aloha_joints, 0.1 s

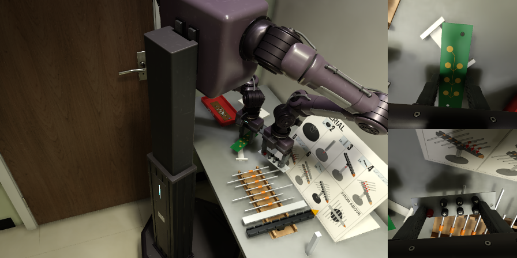R joints 51 59 -107 122 -53 -42 144, 226 -203 90, 0 0 -100, -4 -100 0, 85. L joints 7 8 -54 89 -67 -79 -51, 255 -37 52, 1 0 -100, -14 99 0, 41. Torso joints 909. Base. Camera -591 -681 1025, 48 56 -67, 78 -63 3
[0.116, 0.143, -0.942, 1.552, -1.175, -1.383, -0.899, 0.37, 0.896, 1.030, -1.862, 2.130, -0.918, -0.727, 2.509, 0.78, 0.909, 0.000, 0.000, 0.000]

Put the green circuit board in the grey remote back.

[0.215, 0.147, -1.000, 1.505, -1.285, -1.303, -1.067, 0.34, 0.896, 1.030, -1.862, 2.130, -0.918, -0.727, 2.510, 0.75, 0.909, 0.000, 0.000, 0.000]
